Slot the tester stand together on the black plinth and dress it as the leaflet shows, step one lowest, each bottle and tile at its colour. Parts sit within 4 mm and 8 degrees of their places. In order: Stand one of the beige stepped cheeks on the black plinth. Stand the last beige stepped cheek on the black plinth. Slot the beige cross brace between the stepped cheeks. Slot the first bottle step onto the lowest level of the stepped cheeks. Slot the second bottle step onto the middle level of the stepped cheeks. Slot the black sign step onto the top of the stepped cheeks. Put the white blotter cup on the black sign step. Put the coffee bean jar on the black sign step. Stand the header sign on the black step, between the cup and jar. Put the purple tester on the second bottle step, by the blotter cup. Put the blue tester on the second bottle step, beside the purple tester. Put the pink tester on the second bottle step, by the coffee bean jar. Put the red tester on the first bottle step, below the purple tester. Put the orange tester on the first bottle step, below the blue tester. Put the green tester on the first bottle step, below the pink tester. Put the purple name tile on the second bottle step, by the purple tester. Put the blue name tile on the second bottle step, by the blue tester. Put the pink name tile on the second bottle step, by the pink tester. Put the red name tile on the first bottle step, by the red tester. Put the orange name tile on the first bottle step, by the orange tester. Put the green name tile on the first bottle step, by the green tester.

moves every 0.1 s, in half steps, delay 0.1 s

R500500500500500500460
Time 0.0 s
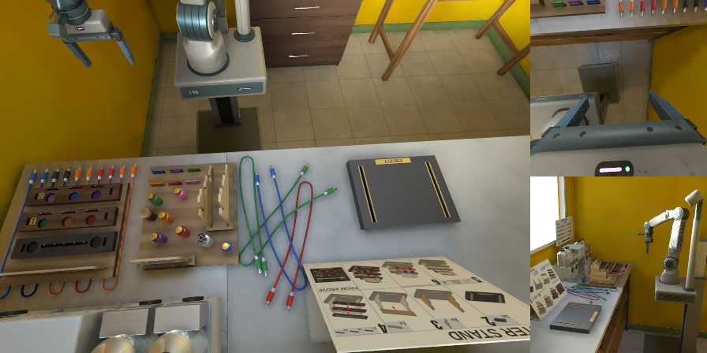C567 R394622391500600500401500490110e444531456

R508504494500500500460
R519508483498500499460
R539514465494500500460
R556522449492502500460
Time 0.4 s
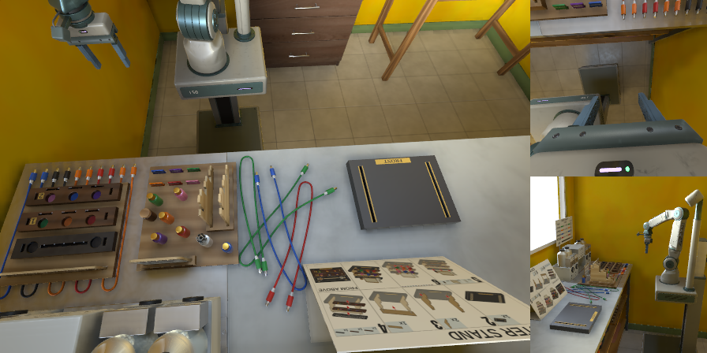C567 R398624387500600498401500490069e444531455

R569528438490502499460
R577530432490502499486
R580530429488502499500
R580530429488502499500
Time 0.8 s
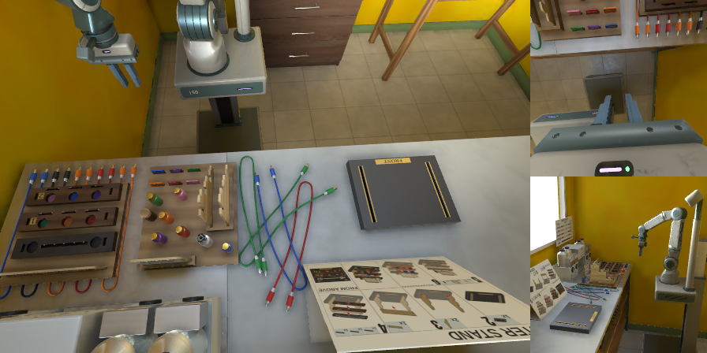C567 R413630374500600491400500491024e444531451

R580530429488502499500
R580530429488502499500
R575528434488502499500
R567526440490502497500
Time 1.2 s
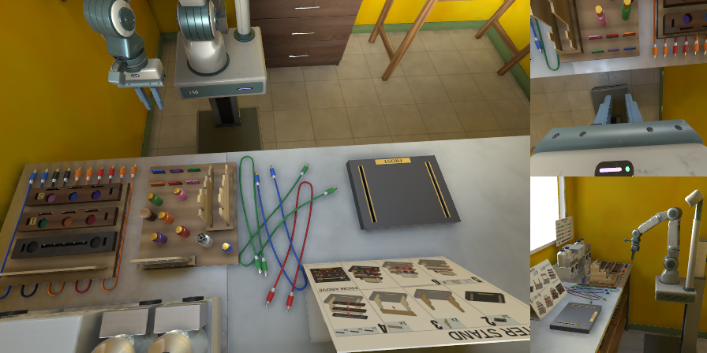C567 R430636359500599484400499493024e445531441

R553520453492502498500
R536514467494502500500
R522506481
R508502492496500499500
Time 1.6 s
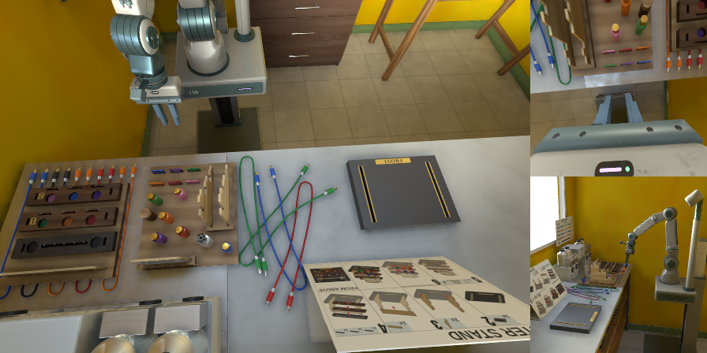C567 R438640352500598480400499494024e447531435

hold
hold
hold
B496500505
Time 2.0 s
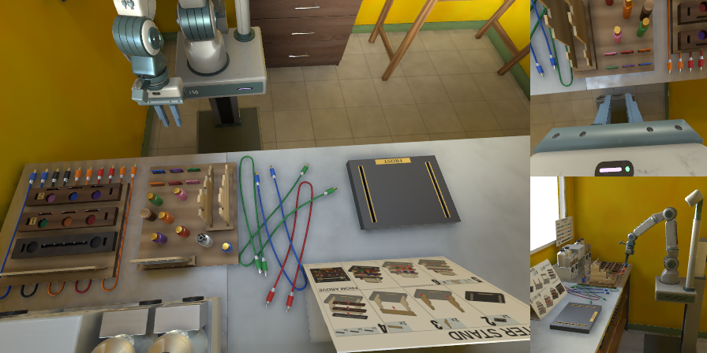C567 R438640352501598479400500494024e447531435

B487500519
B475499538
R501498504 B464498555
R501498502 B456497564
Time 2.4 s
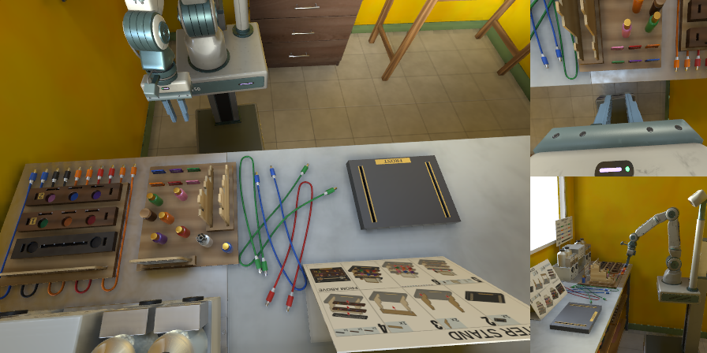C567 R447640360503598479401500485024e448531444

B454497566
B457498562
B463498552
B473499537
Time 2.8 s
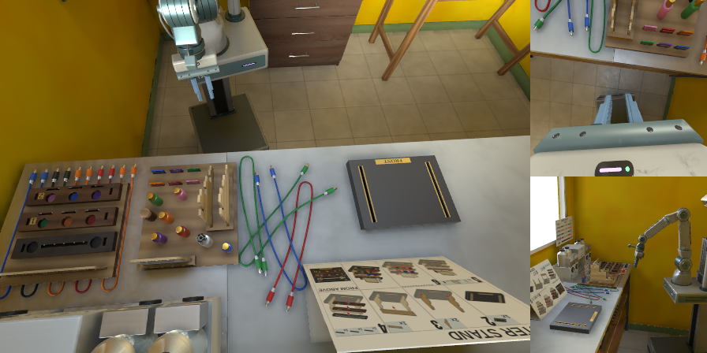C567 R462640380507598480405500467024e447531463

B486500519
B500500509
R499502496 B513500515
R501502498 B524500533
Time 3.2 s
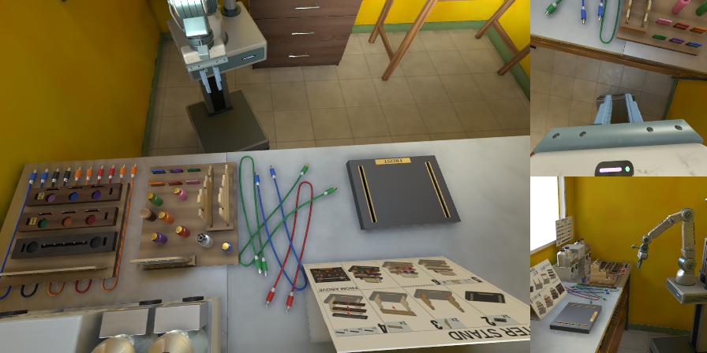C567 R466640383508598480407500463024e448531465

B534501551
B541502564
R502500499 B547503572
B549503575
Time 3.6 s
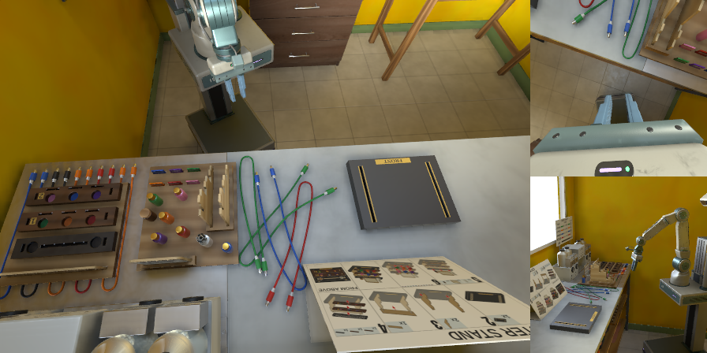C567 R491640374511598482415500448024e460531452

R502500501 B550504575
B547503571
B543503563
B535502551
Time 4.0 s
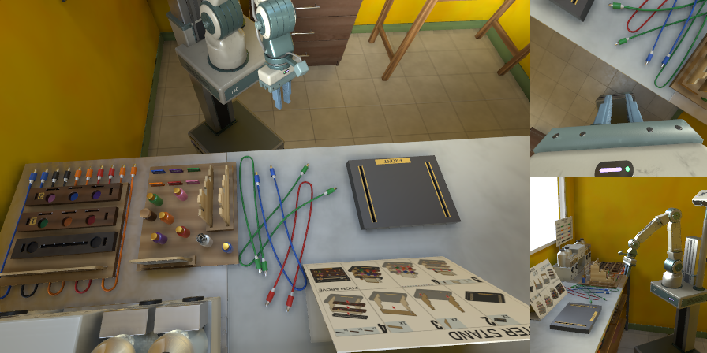C567 R524640370514598485427500432024e476531440

B525501538
B514501520
R496498501 B506501504
R496498499 B504501490
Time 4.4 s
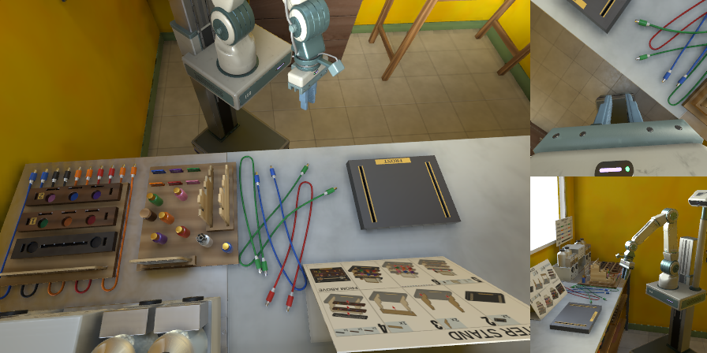C567 R535640370515598486432500426024e483531436

B507500477
B512500464
B516500452
R499500498 B520500443
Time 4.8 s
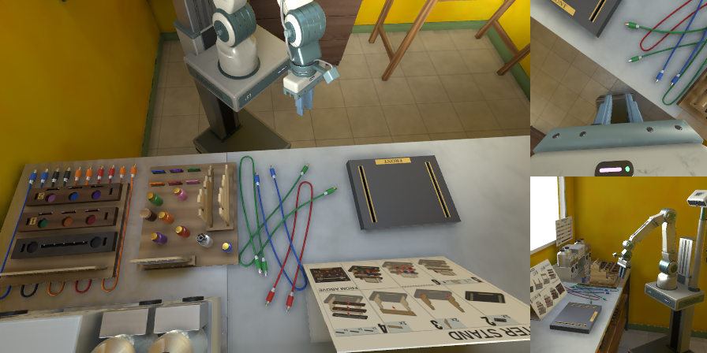C567 R531640361514598484426500433024e485531432

B523499434
B526499426
B528498419
R498500499 B529498416
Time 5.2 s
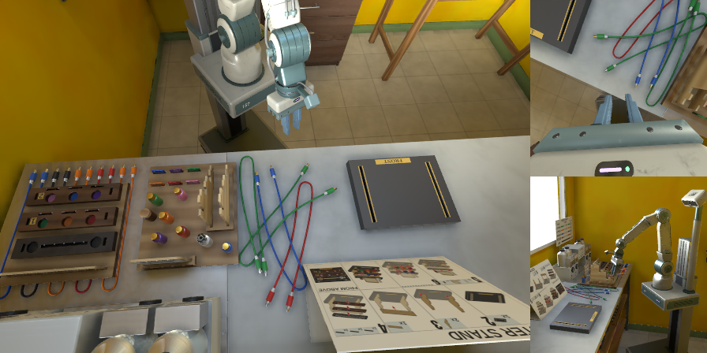C567 R518640343511598482414500448024e487531421

B529498414
B529498416
B529498418
B527498423
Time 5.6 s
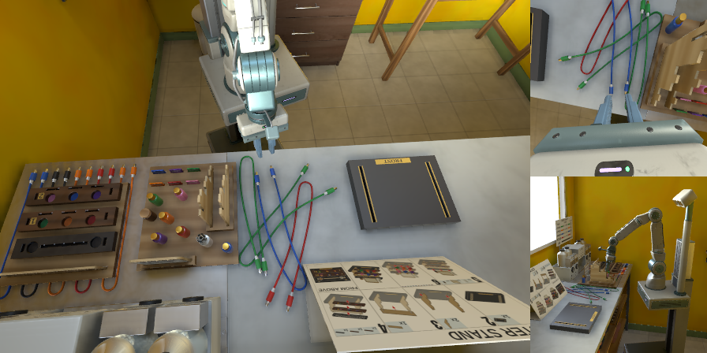C567 R499640325506598480405500470024e487531408

B524498430
B521498438
R500500500 B518499449
B515499461
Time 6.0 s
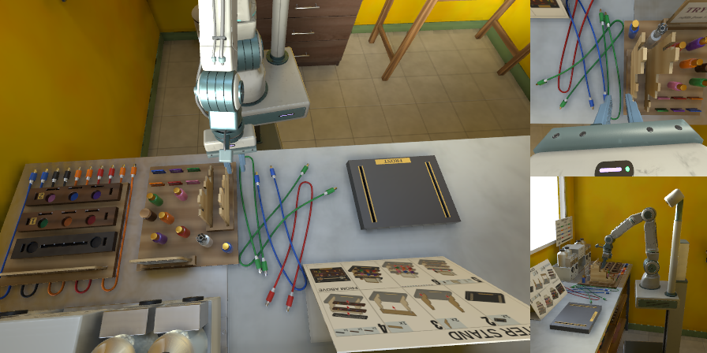C567 R481640314503598479401500488024e485531398

R502500501 B510499473
B505499485
hold
hold
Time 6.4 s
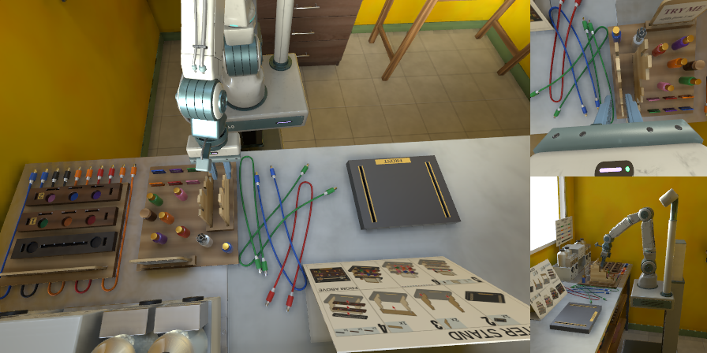C567 R476640312501598479400500493024e484531395

R502500501
hold
hold
hold
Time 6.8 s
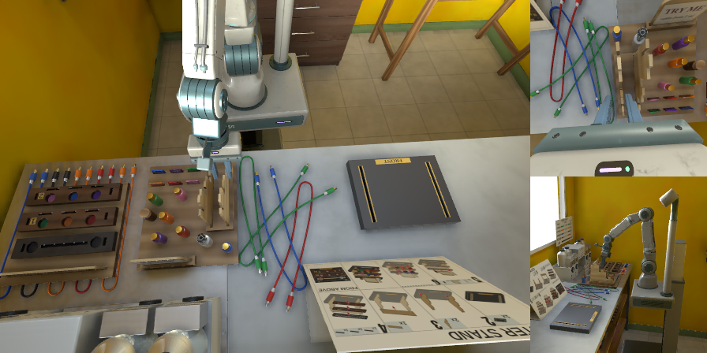C567 R476640312501598479400500493024e484531396

hold
R493508502 B500500500
R489516503500502500500
R489524501
R496524499
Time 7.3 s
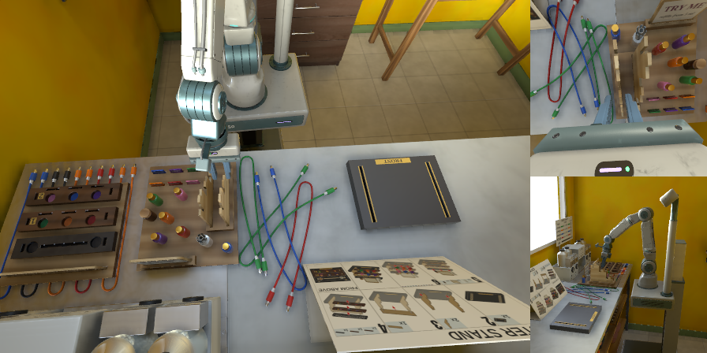C567 R475643312501598479400500494024e484532394

R498516499
hold
R500500500
hold
hold
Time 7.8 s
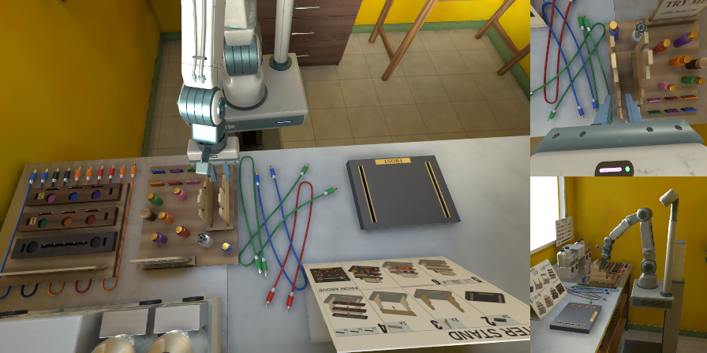C567 R475645312501598479400500494024e484532392

hold
R501516498
R499534496500498500500
R500550494
R500556494
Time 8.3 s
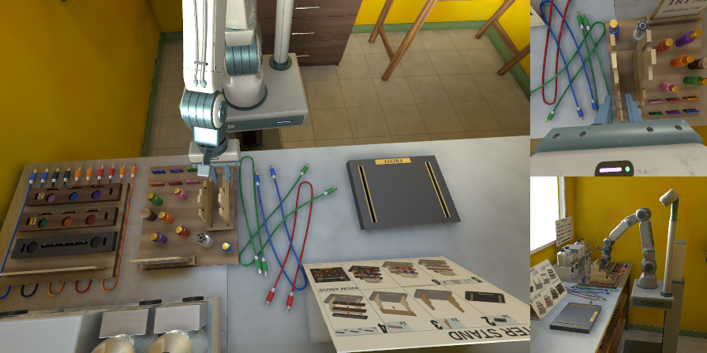C567 R475649311501598479400500493024e484533387

R502552494
R501538496
R501520498
hold
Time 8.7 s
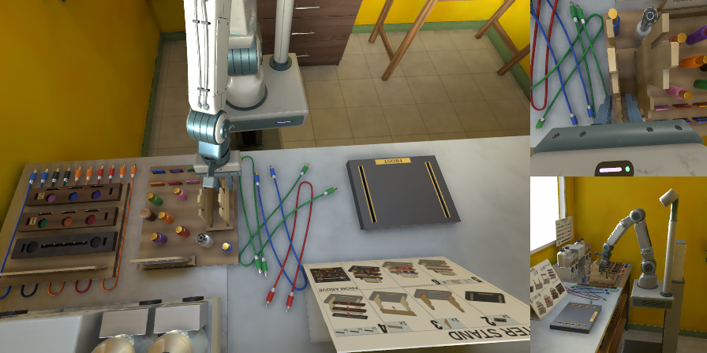C567 R475659310501598479400500493024e485535379

hold
R500498500500500500476
hold
hold
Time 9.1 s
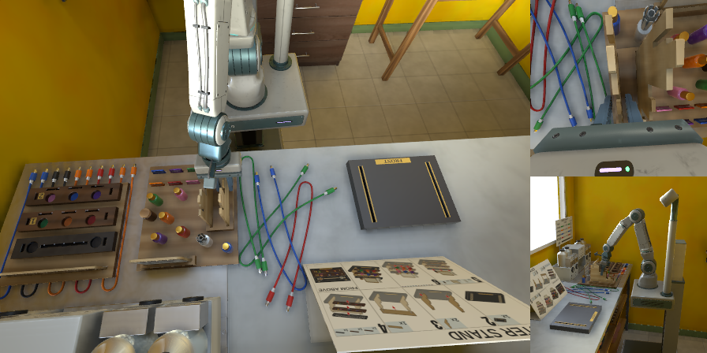C567 R475659310501598479400500493006e485535379

hold
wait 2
R500482500
R502462501
R510446501
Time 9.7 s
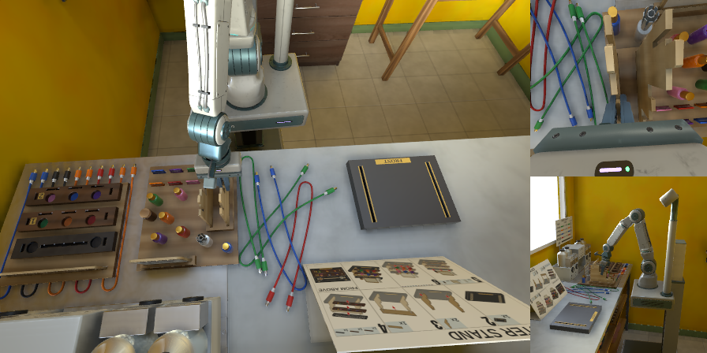C567 R475657310501598479400500493006e485534382

R525444501
R558462502
R588482504
R609496504
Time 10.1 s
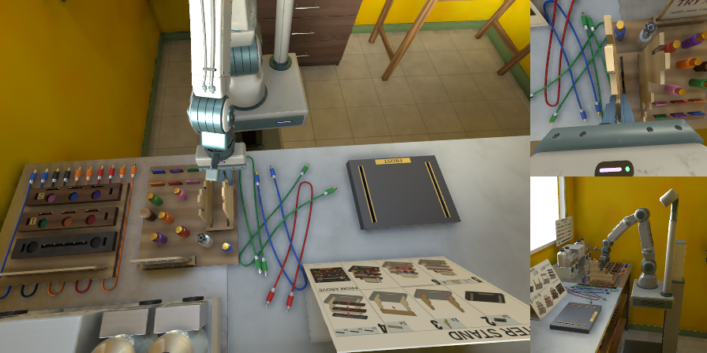C567 R483647311501598479400500493006e486532390

R613498505
R613500505499500498500
R613498503
R613498503
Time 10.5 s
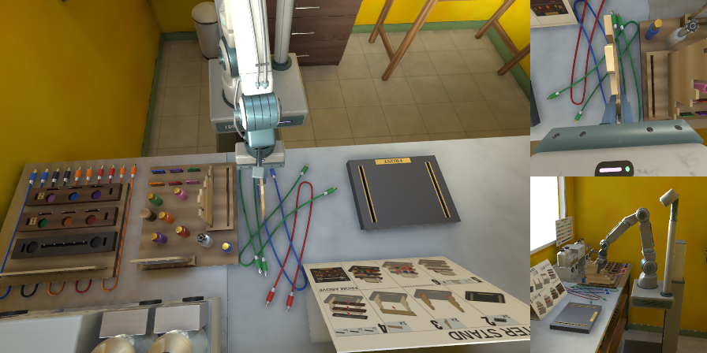C567 R506647311501598479400500493006e491533389

R613498505
R612500507
R613498505498500499500
R613498505
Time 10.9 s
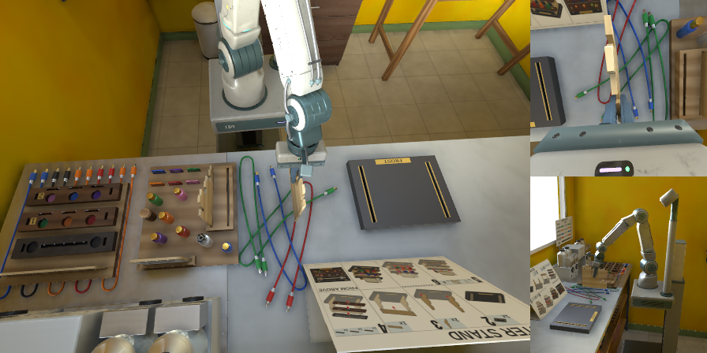C567 R530647312501598479400500493006e498534384

R613498505
R613500505
R613500505
R613498505498500499500
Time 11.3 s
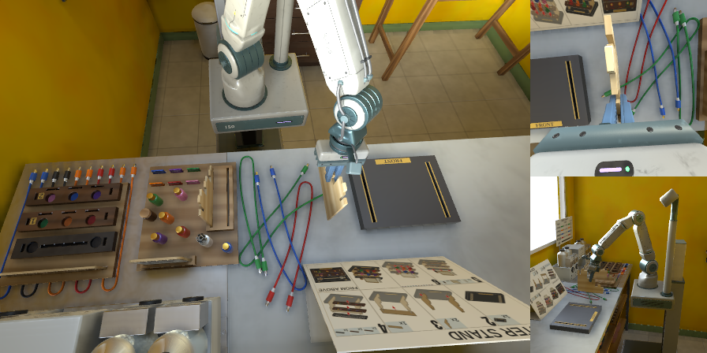C567 R554647313501598478400499493006e508538379

R613498505
R613498505
R613498505499500498500
R611498504
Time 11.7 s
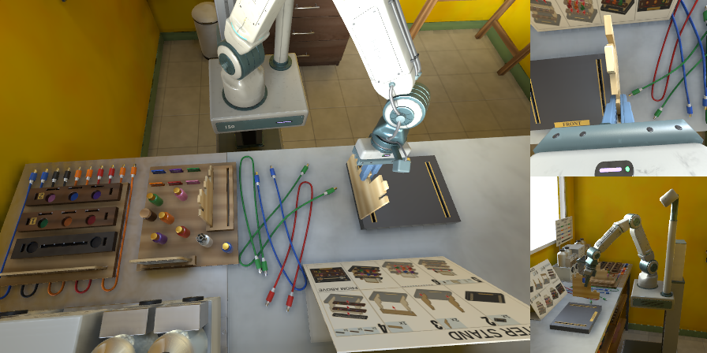C567 R577647314501597478400499494006e521543375

R611498504
R613498503498498499500
R613498503
R613498505498500499500
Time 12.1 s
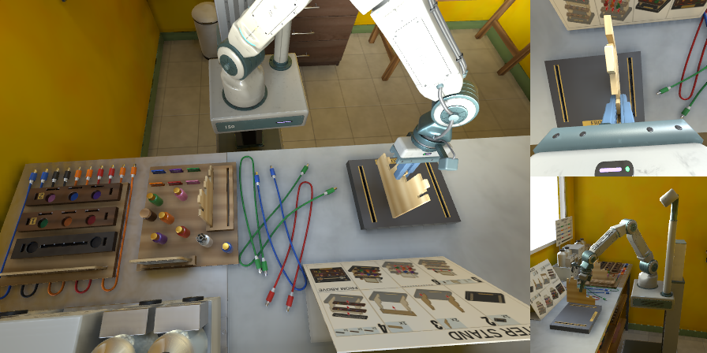C567 R601646315501597477400500493006e535553372

R610498506
R613498505
R611498504498500499500
R603500504
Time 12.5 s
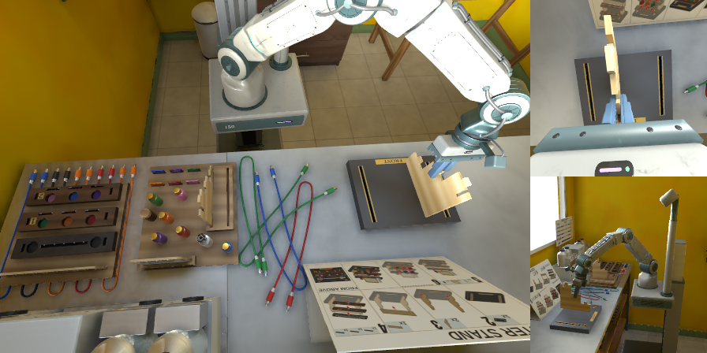C567 R624646316501597477400499493006e551568369

R590500505
R566506502
R543514502499500498500
R523520500
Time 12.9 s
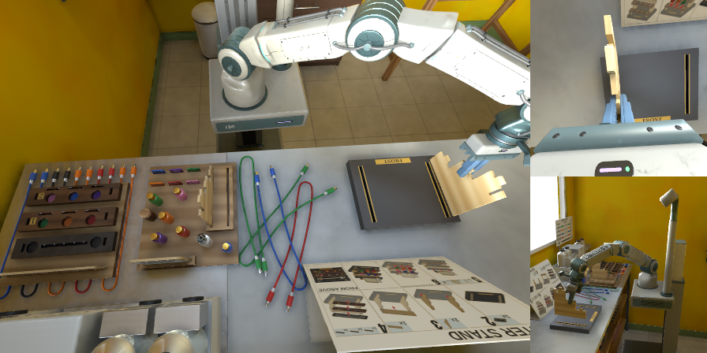C567 R641647317501597476400499494006e561584368

R510522501
R502516499
hold
hold
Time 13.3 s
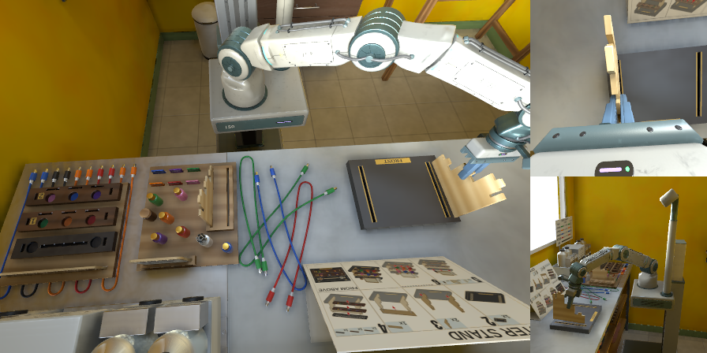C567 R643651317501597476400500494006e563586368

hold
hold
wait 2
R496506505
R493514509
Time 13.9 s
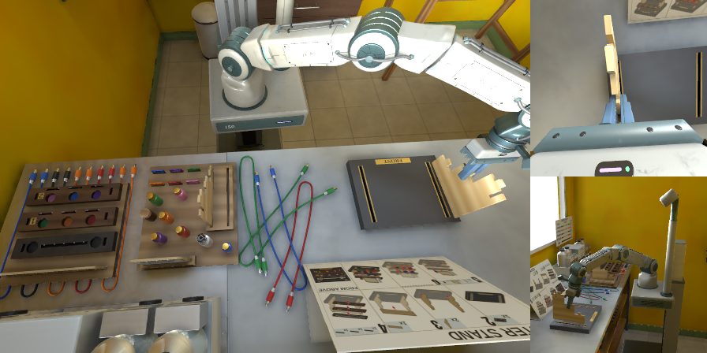C567 R643652317501597476400500494006e562586368

R493516509
R496514505
R499512504
R499510504
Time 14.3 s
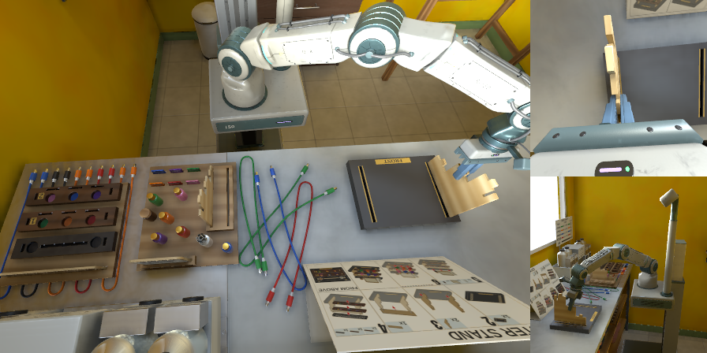C567 R642655318501597476400500494006e562584369

R498506506
R498502506
R499502504
R500504500502500501500
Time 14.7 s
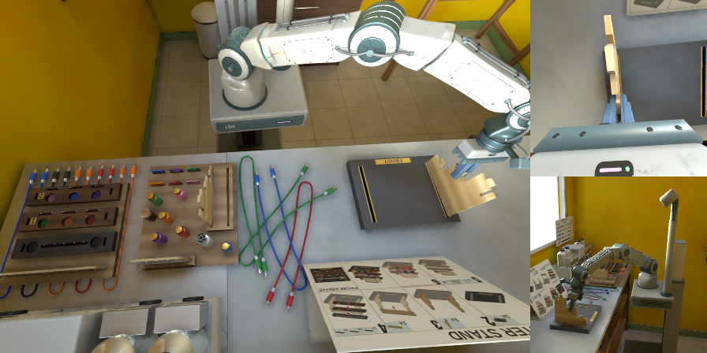C567 R642656319501597475400500494006e562584369

R501506498504500501500
R501508498506500500500
R501512498
R498514499
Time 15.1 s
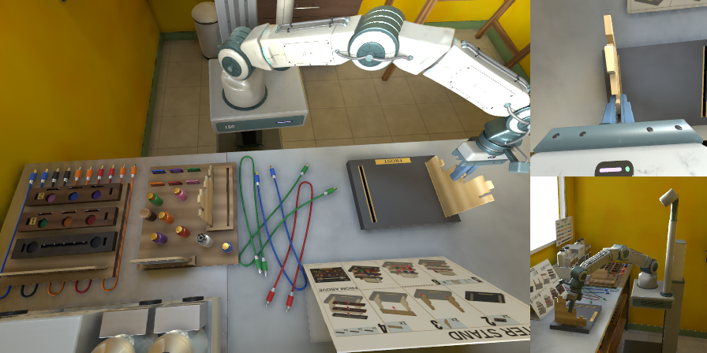C567 R642657318502598478400500493006e562586368

R500520500
R501520498
hold
R498504499500500500500
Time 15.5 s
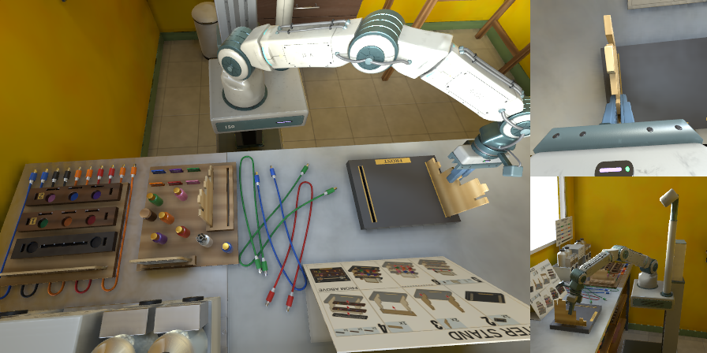C567 R642661318501598479400500493006e563587367

hold
hold
R500502500499500502518
hold
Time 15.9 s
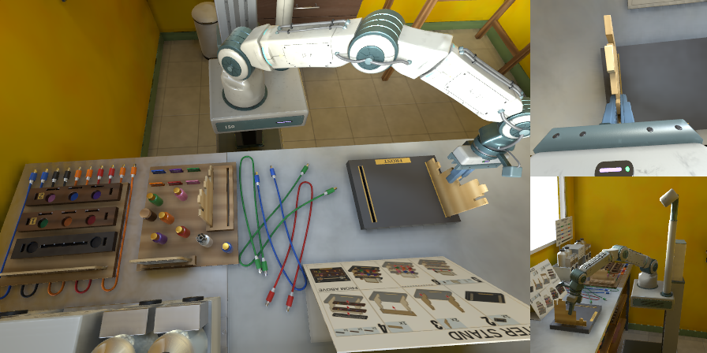C567 R642661318501598479400500493020e563587367

R500500500500500500500
hold
hold
hold
